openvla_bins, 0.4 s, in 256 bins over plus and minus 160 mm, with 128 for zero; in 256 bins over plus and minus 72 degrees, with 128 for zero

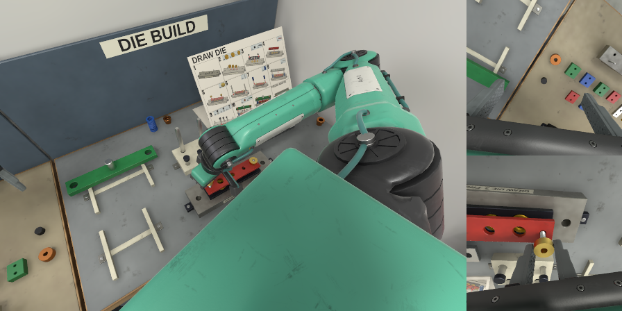R -73 71 677, -20 43 88, -67 59 -44, 27. L -495 104 461, 0 60 80, -57 66 -50, 110. Base. Head -47 53. Camera 685, 0 -60 -80

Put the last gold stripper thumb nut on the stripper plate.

128 132 134 128 128 128 1 128 128 128 128 128 128 255 128 128 128 128 128
